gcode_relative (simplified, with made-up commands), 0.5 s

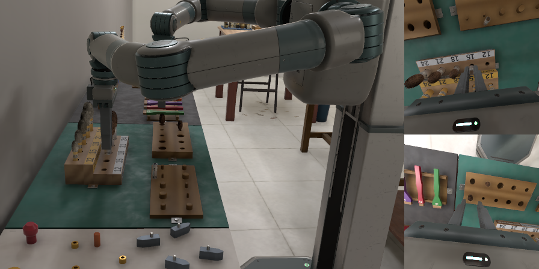R 485 -273 104, 0 0 -100, -1 100 0, 36. L 629 56 81, -1 0 -100, -1 100 0, 14. Base. Camera 489 1169 522, -10 -93 -34, -100 8 5

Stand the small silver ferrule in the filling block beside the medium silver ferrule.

T1 G91 G1 X-0.7 Y-0.5 Z-2.9
T2 G91 G1 X0.2 Y0.1 Z-2.6 A0.0 B0.0 C0.0 S0.0
